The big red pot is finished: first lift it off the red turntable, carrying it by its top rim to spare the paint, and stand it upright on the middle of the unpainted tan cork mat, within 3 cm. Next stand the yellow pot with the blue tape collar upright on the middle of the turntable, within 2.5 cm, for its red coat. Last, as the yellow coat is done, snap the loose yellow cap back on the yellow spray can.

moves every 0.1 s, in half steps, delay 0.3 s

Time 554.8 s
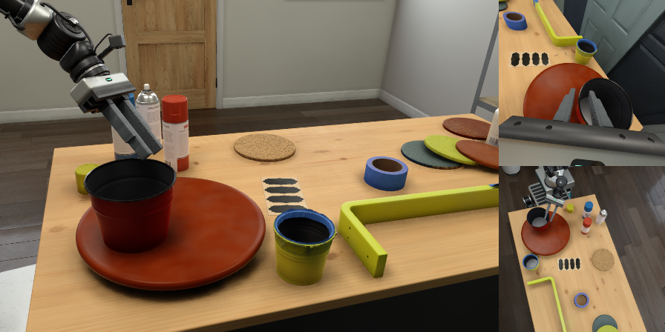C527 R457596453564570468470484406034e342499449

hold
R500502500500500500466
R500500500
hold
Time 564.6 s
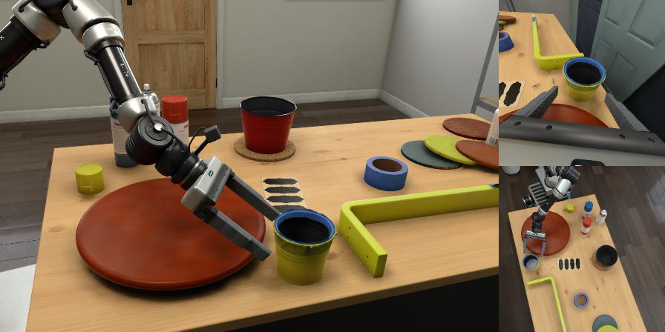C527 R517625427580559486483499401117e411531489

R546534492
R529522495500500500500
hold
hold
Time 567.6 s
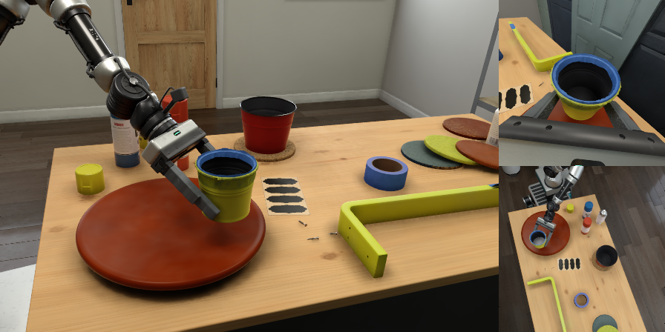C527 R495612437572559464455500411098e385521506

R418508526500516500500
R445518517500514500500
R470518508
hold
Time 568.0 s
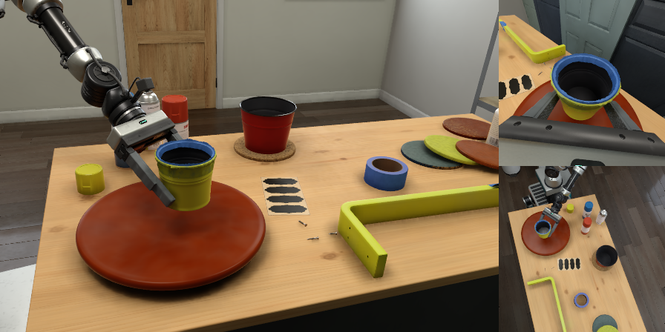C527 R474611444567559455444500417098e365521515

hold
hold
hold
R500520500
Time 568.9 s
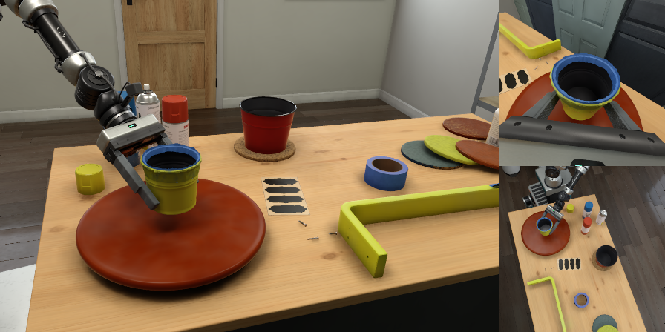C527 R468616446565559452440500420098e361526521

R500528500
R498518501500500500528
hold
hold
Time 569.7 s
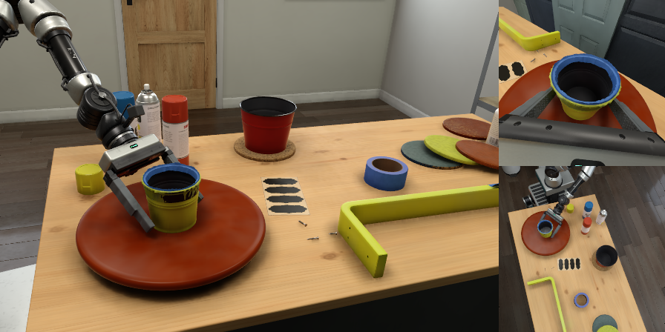C527 R468626446565559451440500420126e366535528

R486472512
R472444523
R453412536
R440400543501502502496
R426406556502504503500
R411422566503506505495
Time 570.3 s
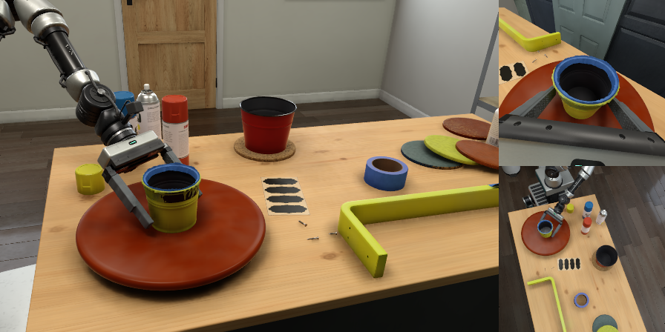C527 R468624447565559452440500420126e362532526

R399448578504508507500e354464424
R393470586504508507494
R388486591504508507500
R392492589505508504500
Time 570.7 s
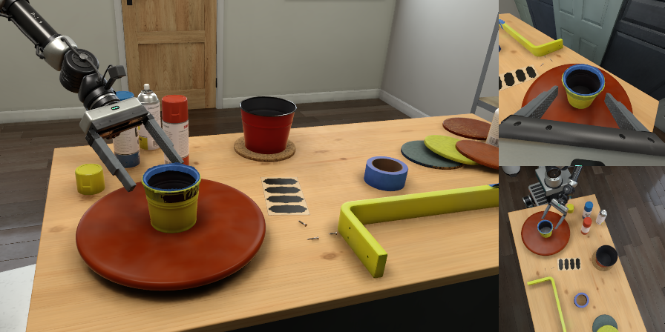C527 R458609454564560452439500420117e340518514

R419496564e413528485
R454498537502504503500e438544521
Re460558550
Re472564560
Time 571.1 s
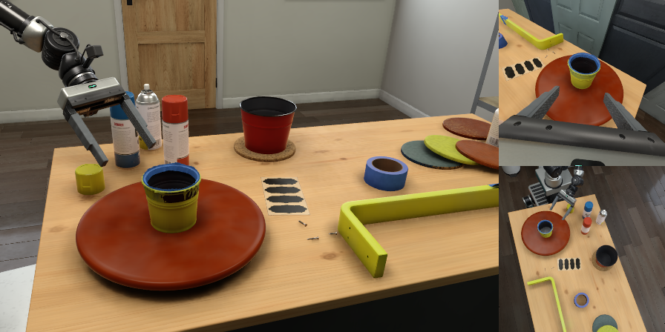C527 R441604468560563451436500423111e319517504

Re475568562
Re477572561
Re482576561
Re485580559
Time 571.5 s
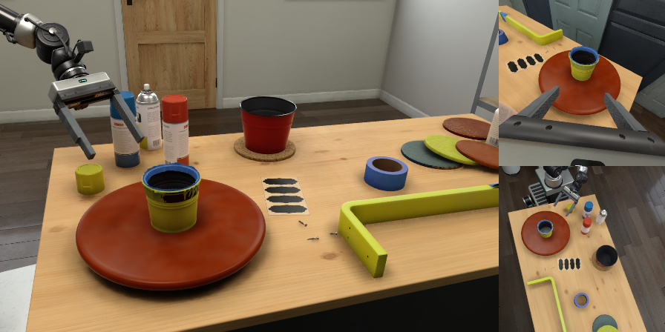C527 R433604474558565450435500424111e310525509

Re488584560
Re491588558
Re497594559
R482500517500500500494e480588537
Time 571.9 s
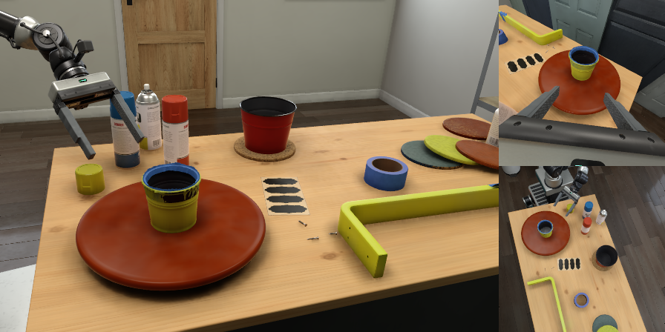C527 R433603474558565450435500424111e307537519

R449496545503502501500e444584507
R435496555504504502500e436578493
R449496543e455580502
Re487582521
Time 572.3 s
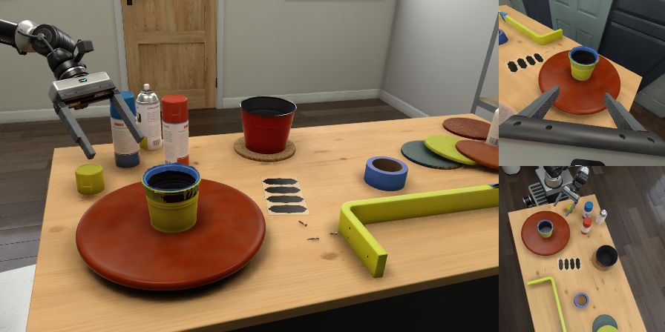C527 R433603474558565450435500424110e306551527

Re510586534
Re522586536
Re527592535
R492500507501500502494e523590528
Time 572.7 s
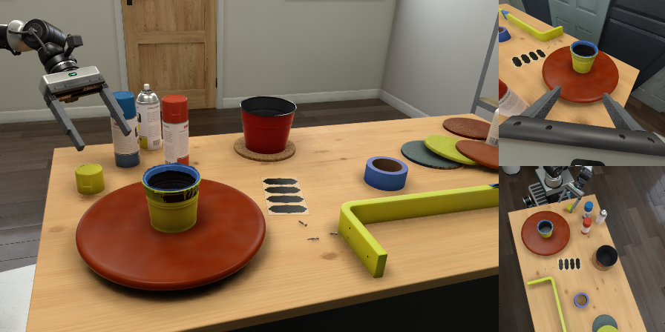C527 R425603481556566450433501425105e298564528

R461500533502502503500e493582504
R437498554502504503500e467572482
R439498551502504503500e469564481
R462498531e493558495
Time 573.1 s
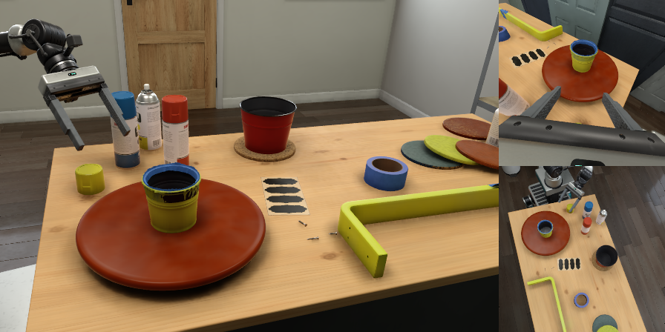C527 R424603482556566450433500426099e301579533

R485500511501502502493e519556510
R477512520502502503500e502544499
R449528543505504504500e477552479
R433552556506508506500e474580471
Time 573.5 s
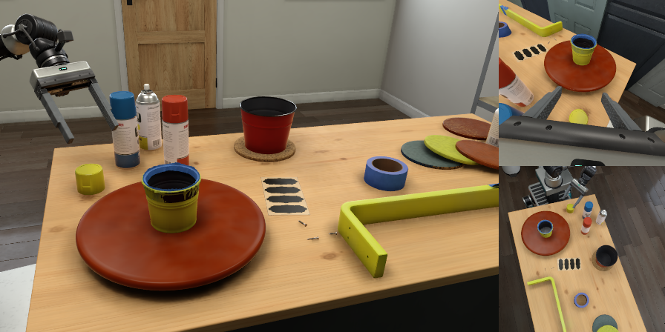C527 R416602489554567450432500427099e297590531

R436576550506508506500e492616470
R458584535504508507500e508616477
R476578518e511588480
R489554509503504505500
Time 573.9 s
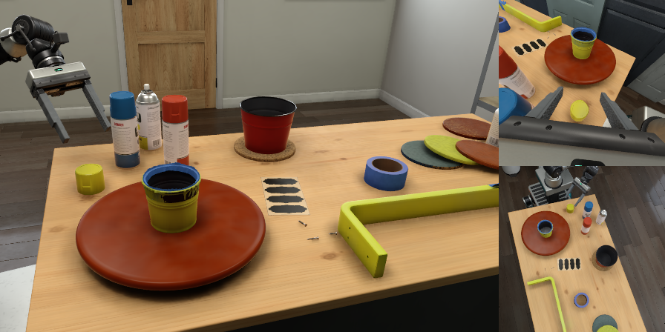C527 R410606494552569450431500428092e296599530

R497530502
R498512501
hold
R500502500502500499500
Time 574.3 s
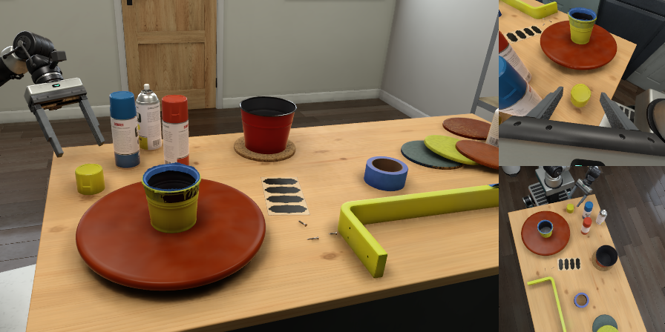C527 R404618498549571449428499431092e296615526

hold
hold
R508528493e515536494
R516554484500500500497e518558487
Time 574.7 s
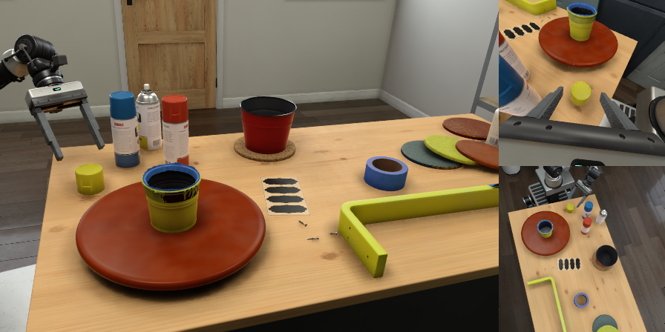C527 R404620499548572450428500431092e296616526

R525574475e520568482
R527574471500500500495
R528564473e505526488
R526550474
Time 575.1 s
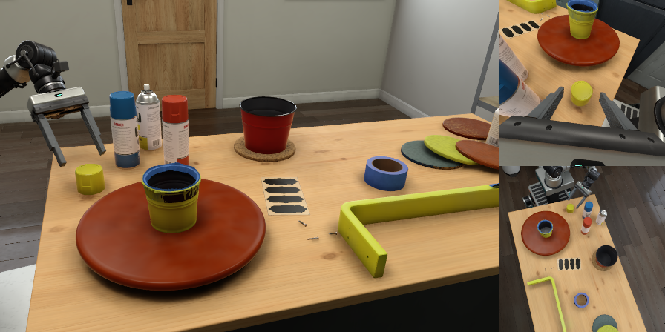C527 R405624497548572450428500431089e298620525

R518532483
hold
hold
R501500497500500500460
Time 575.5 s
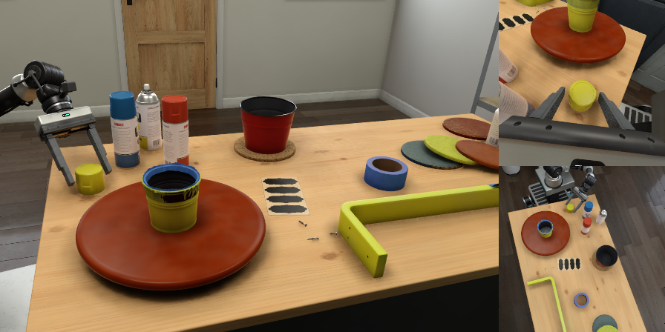C527 R409634493548572449428500431084e299627523

R500500500500500500460
R500500500500500500460
R500500500500500500490
R500500500500500500490
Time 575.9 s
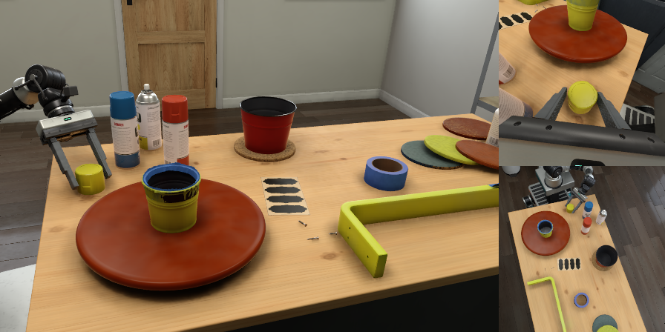C527 R411636492548572450428500431064e299627522

R500500500500500500490
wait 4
R500466500500498500500e489450518
R500432500500496500500e481402531
R501392502500492500500e474360540
R501370502500486500500e477354532
R504356502499482498500e481354520
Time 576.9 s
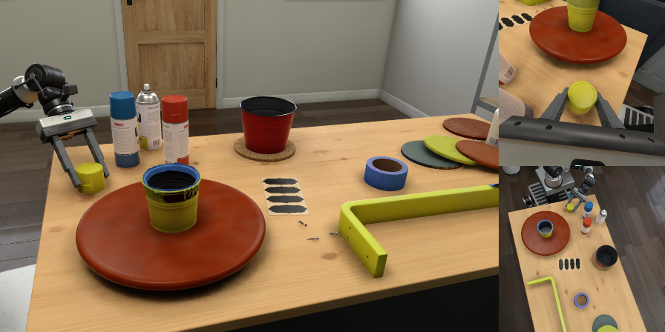C527 R411635492548572450428500431062e299626523

R504350502499480498500e488366511
R505348504499480498500
R508350509497478499500e502388503
R511352524497476499500e500388496
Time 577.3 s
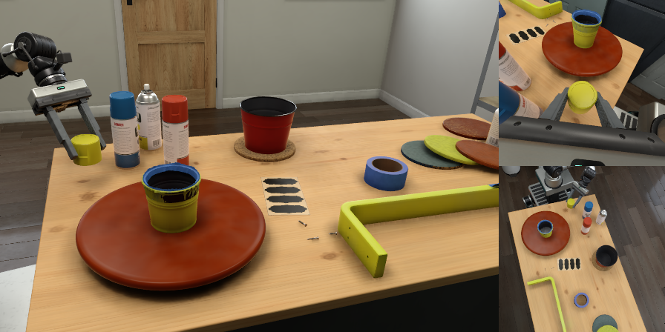C527 R411616493551573454433500426062e295603529

R519360542497472499500e501392490
R529376571499470498500e506394485
R539400597499468498500e507406484
R547432620499470498500e513418486
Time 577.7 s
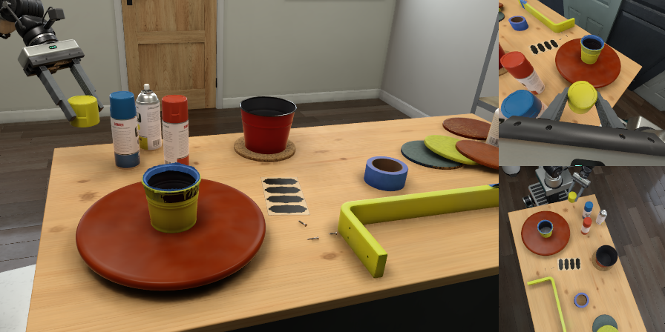C527 R412590495557573461443500418062e295583529

R553462633499470498500e512420481
R555490641502472499500e515426482
R554508644502474499500e517426481
R553520647502476499500
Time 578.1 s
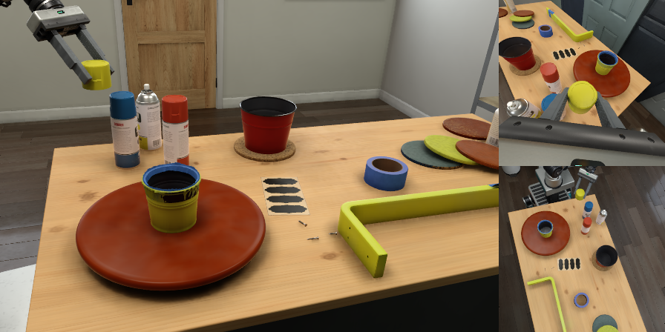C527 R417575507562572469456499410062e296567527

R552524645502476499500
R548526638502478499500
R544524627502480499500e548496528
R537520601502484499500e542500525
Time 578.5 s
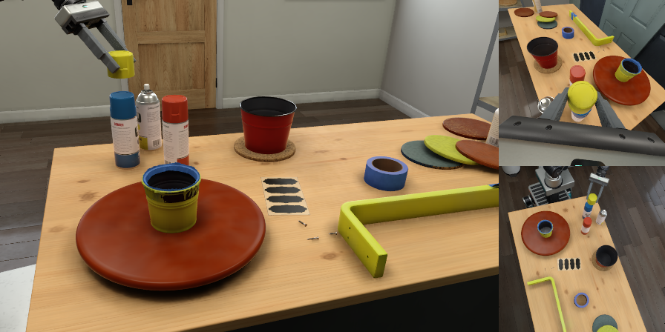C527 R427575532566572478470499405062e300555525

R528516578503486501500e531502519
R517510546e518502511
Re509498504
hold
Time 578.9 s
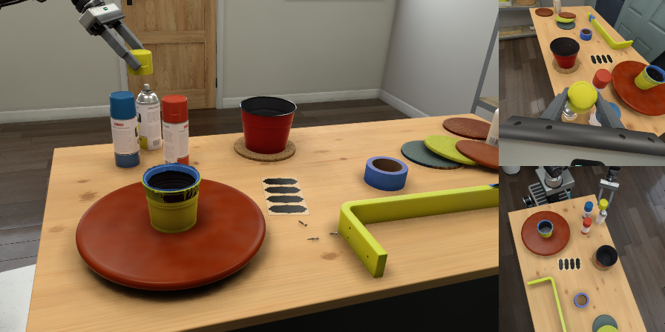C527 R434578552568572485480499402062e307554529

hold
hold
R500530500
R503558501
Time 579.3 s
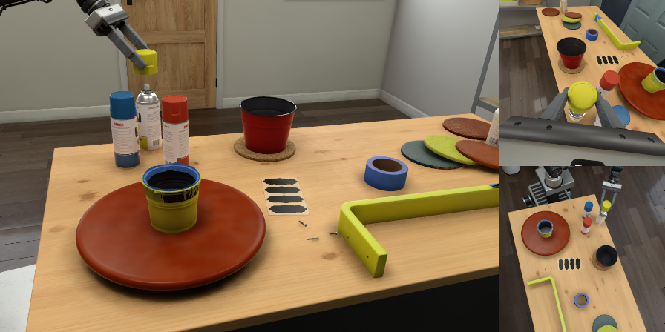C527 R435579556568572488483500401062e309553531

R503580501499500498500e484538509
R503580501e485542511
R499572498e486538508
R499562498e490530506
R499550498
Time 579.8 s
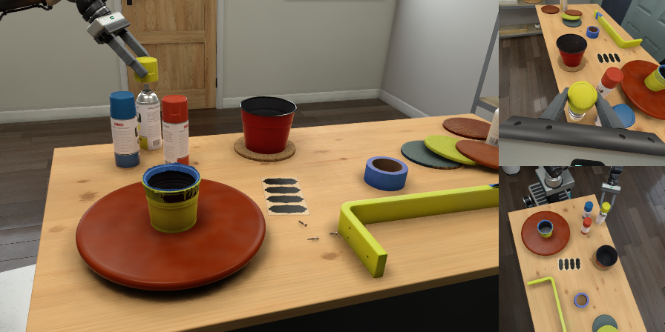C527 R435586556568572488483500401062e308556531

R500538500
R500530500
R500524500501500502500
R500524500
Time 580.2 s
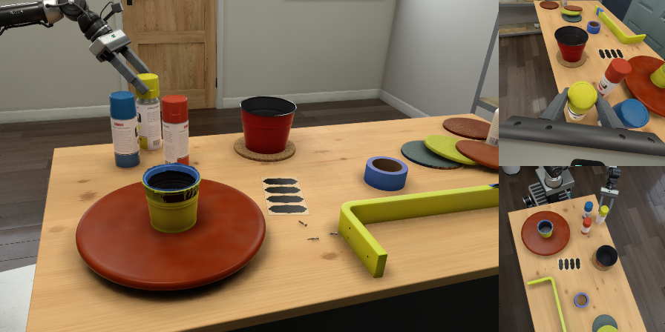C527 R435597556569572488483500401062e306561532

R499530498500502504500
R499536498
R499542498
R499542498499502507500
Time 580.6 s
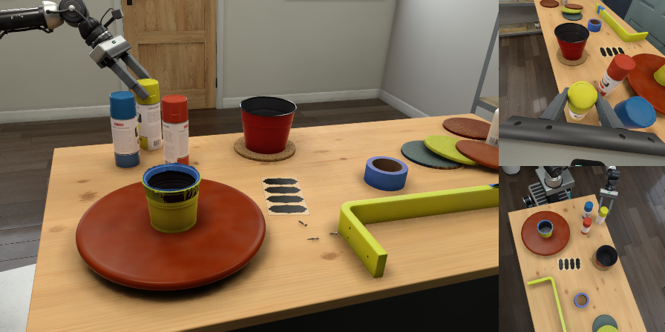C527 R435600556569571489483501401062e306562532

hold
hold
hold
R499530498
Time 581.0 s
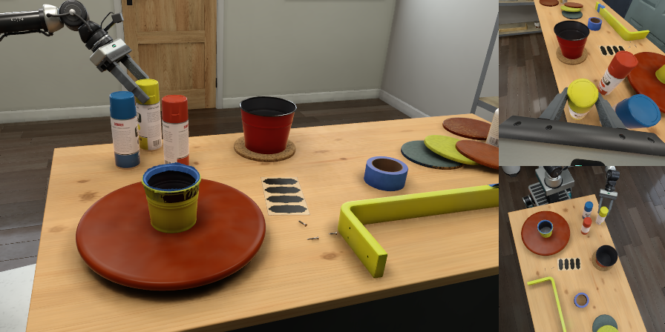C527 R435603556569572489483501401063e305563532

R501542497e503514505
R501544497
hold
hold
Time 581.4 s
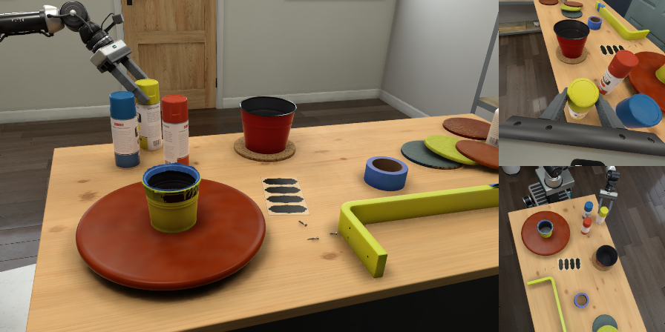C527 R435603556569572488483500401062e306563533

hold
R500528500500500504500
R500512500
R500498500
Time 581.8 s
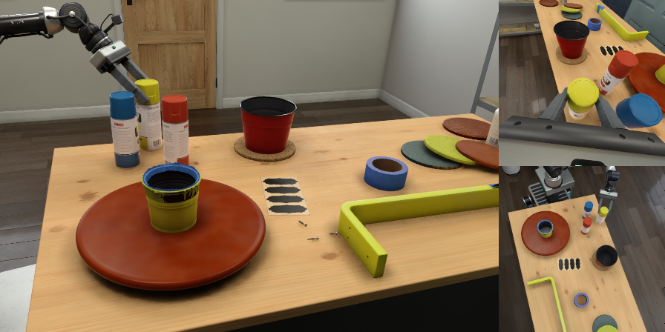C527 R435603556570571488483500401062e305565533

R500486500
R500484500
R500484500500500500500
hold
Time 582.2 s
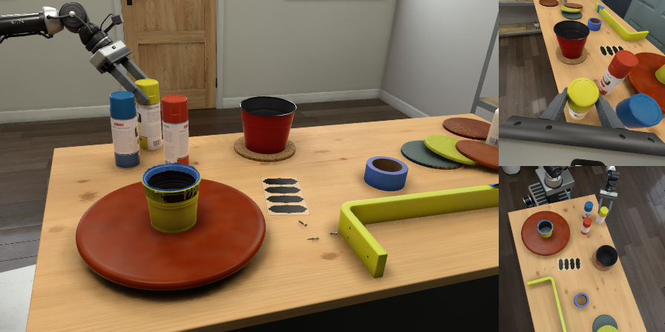C527 R435603556569571488483500401062e305564532

hold
hold
hold
R500488500e501502502
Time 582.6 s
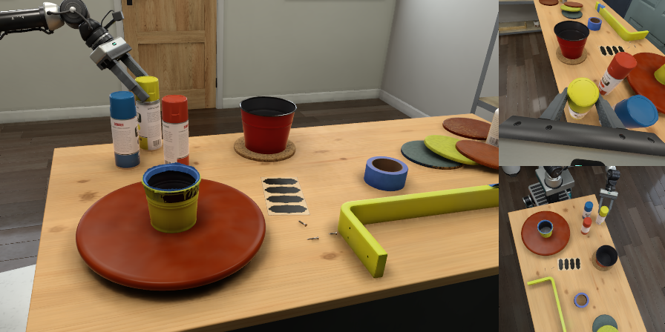C527 R435601556568572488483500401062e306562532

R500478500e504500502
R500486500e504500502
R500504500
R500518500
R500524500
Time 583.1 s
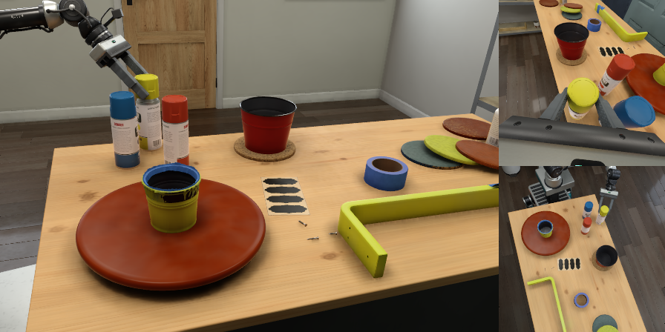C527 R435599556569572488483500401062e306562532

R500520500
R500516500
R500510500
R500508500500500500520
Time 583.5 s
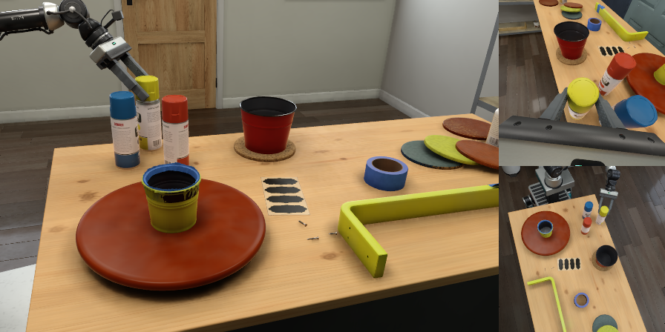C527 R435601556569572488483500401062e306563532

hold
hold
hold
R500496500
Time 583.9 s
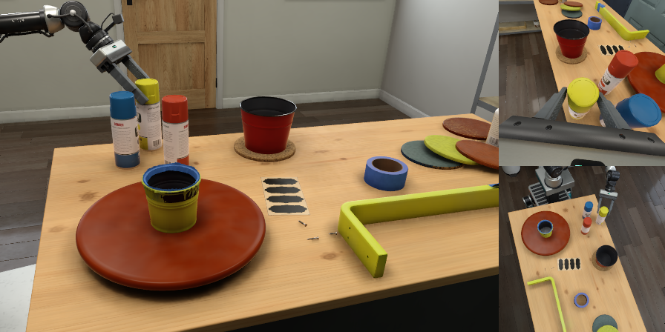C527 R435603556569572488483500401082e305564532

R498474501
R497450502e505484497
R497430502e507478496
R496424500
R497432502
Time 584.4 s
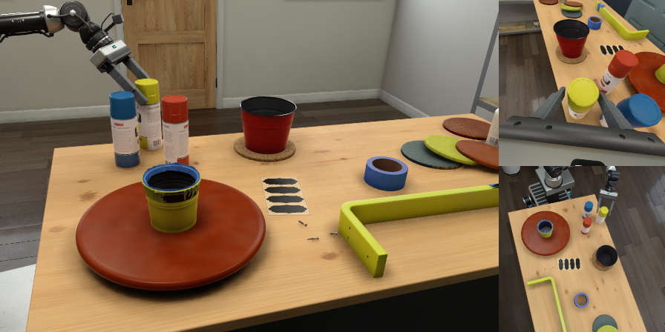C527 R435603556569572488483500401082e305563532

R497446502
R498466501
hold
hold
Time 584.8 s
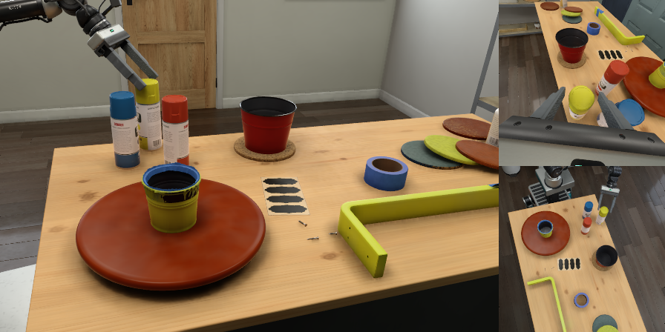C527 R435593556569572488483500401082e306559532

hold
hold
R500500500500500500460
R500500500500500500460
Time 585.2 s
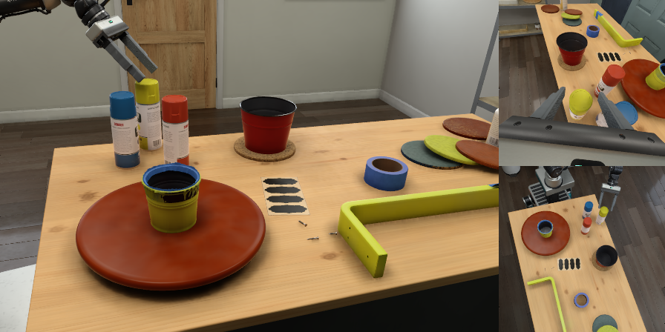C527 R434587556569572488483500401082e307557531

R500500500500500500460
R500500500500500500460
R500500500500500500473
hold
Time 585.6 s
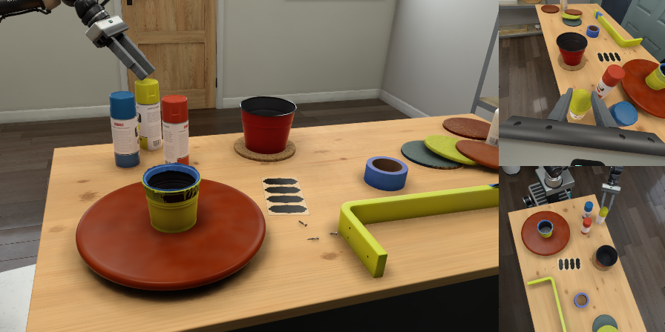C527 R434587556569572488483500401035e307557531

R500504500
R500512500
R500516500
R500518500
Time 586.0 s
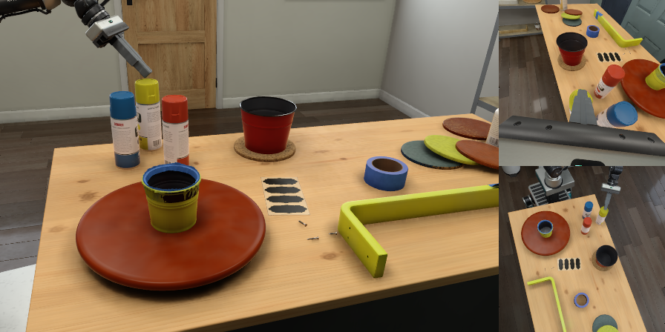C527 R434587556569572488483500401000e307557531

R500518500
R500520500
R500524500e496516505
R500532500
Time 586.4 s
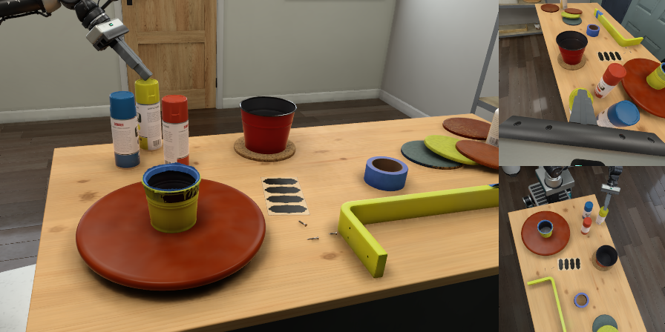C527 R434589556569572488483500401000e307557531

R500538500
R500544500
R500548500
hold
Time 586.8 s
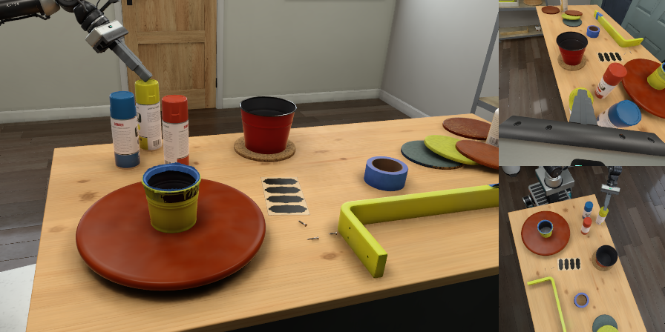C527 R434590556570570488483501401000e306559531

hold
hold
R499530498
R499512498
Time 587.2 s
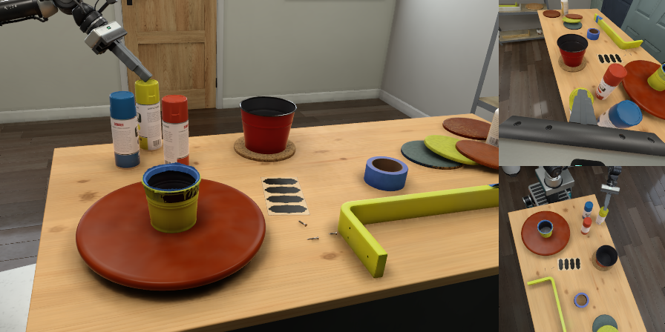C527 R434590557572568489483501401000e305560531

R502498499e517482502
R503486498
R502480499
R502480499501500502540
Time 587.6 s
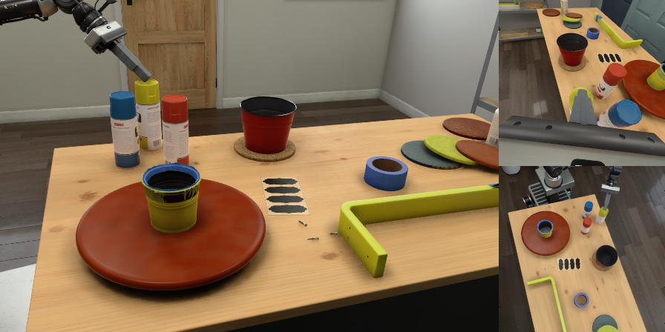C527 R434590557571569488483501401000e305560531

R500488500501500502540
R500496500500500500540
R500498500500500500540
R500500500500500500540
